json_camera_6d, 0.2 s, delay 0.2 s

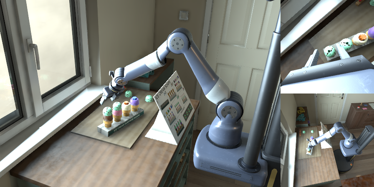R -180 38 1482, -41 54 73, 74 -28 62, 61. Base. Camera 900, 2 -90 -44
{"arm": {"position": [-0.180, 0.038, 1.482], "rotation": [-0.540, -0.792, 0.283, 0.735, -0.281, 0.617], "gripper": 0.061}, "base": [0.000, 0.000, 0.000]}

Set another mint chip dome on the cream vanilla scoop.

{"arm": {"position": [-0.180, 0.038, 1.481], "rotation": [-0.540, -0.792, 0.284, 0.735, -0.280, 0.617], "gripper": 0.061}, "base": [0.000, -0.034, 0.000]}
